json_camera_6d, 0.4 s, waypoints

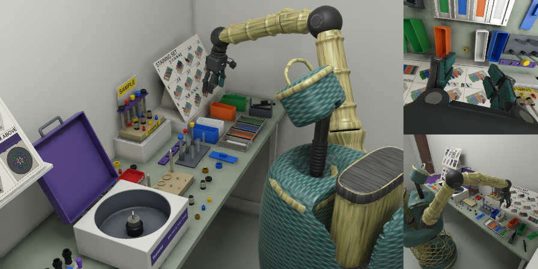R 51 -216 2099, -12 80 58, -59 41 -69, 70. Base. Camera 1922, -2 -86 -52
{"arm": {"position": [0.051, -0.216, 2.099], "rotation": [0.796, 0.432, -0.423, -0.592, 0.412, -0.693], "gripper": 0.070}, "base": [0.000, 0.000, 0.000]}

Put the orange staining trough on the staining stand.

{"arm": {"position": [0.104, -0.180, 2.248], "rotation": [0.843, 0.448, -0.298, -0.502, 0.455, -0.735], "gripper": 0.059}, "base": [0.000, 0.000, 0.000]}
